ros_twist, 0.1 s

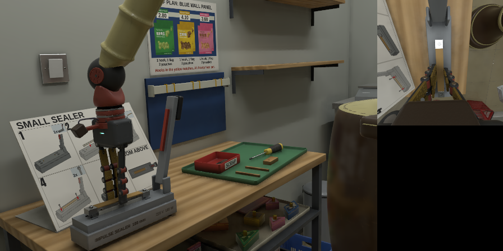R 471 465 92, -1 0 -100, -93 -37 1, 19. Camera -318 636 380, 90 -41 -17, -42 -90 -5

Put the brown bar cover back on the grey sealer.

twist: {linear: {x: -0.013, y: -0.007, z: 0.009}, angular: {x: 0.02, y: -0.02, z: 0.00}}
gripper: {position: 0.010}
